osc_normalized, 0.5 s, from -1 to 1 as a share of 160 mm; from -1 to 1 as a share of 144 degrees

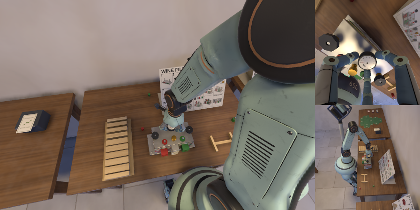R 299 79 147, 2 0 -100, 27 -96 1, 46, tips 0 -31 146, 27 13 146, -27 15 146. Base. Head -10 56. Camera 39 198 754, 55 -10 -83, -17 -98 0

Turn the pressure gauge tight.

[0.023, -0.079, 0.166, 0.000, 0.000, 0.039, 0.50, 0.000, 0.015, 0.004, -0.034, -0.006, 0.003, 0.040, -0.023, 0.006, 0.000, 0.000, 0.000, 0.000, 0.000]
